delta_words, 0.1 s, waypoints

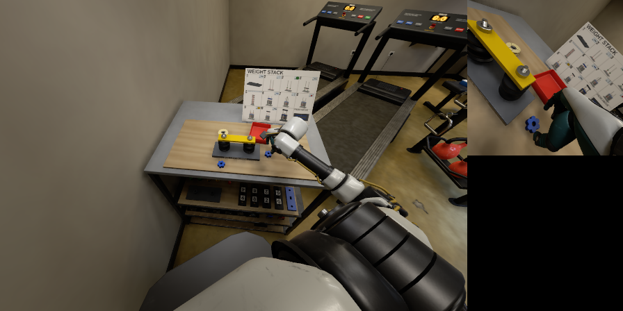R 178 553 521, 0 100 0, -19 0 98, 30, tips 15 15 124, 15 78 125, 6 43 74, -10 40 66, -21 39 59. Base. Head -28 49. Camera 1506, 0 76 64, 100 0 0

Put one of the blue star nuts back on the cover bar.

R down 20 open 1t500499500i500501500m500500499r500500500l500500499 B500500501 E505499
